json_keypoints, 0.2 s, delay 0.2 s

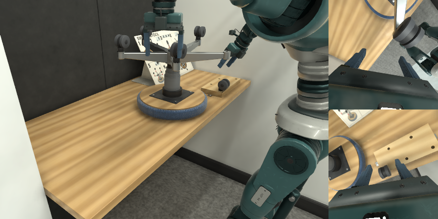R 447 -297 159, 51 6 -86, -9 -99 -13, 65. L 391 219 317, 0 0 -100, -87 -50 0, 93. Base. Camera -141 796 507, 60 -66 -45, -74 -68 1
{"right": {"points": [386.3, -304.2, 261.8, 450.8, -254.6, 163.9, 443.0, -338.8, 153.2]}, "left": {"points": [390.8, 219.6, 436.8, 341.6, 191.3, 316.8, 440.1, 247.4, 316.8]}, "base": [0.0, 0.0, 0.000]}

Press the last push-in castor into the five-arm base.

{"right": {"points": [347.2, -284.2, 216.4, 406.4, -234.3, 115.3, 416.2, -319.0, 115.2]}, "left": {"points": [390.8, 219.5, 436.7, 341.7, 191.4, 316.7, 440.1, 247.4, 316.7]}}
